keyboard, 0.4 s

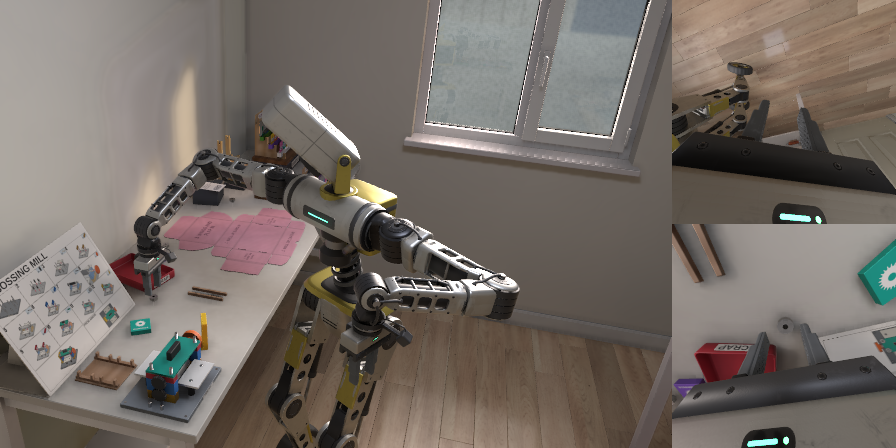R -510 1025 1569, 0 100 0, -24 0 -97, 44. L 108 843 998, -1 100 1, -70 0 -72, 40. Base. Camera 1072, 3 44 90, 100 -6 0

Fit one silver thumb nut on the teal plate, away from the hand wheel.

R> d2 f22 s2
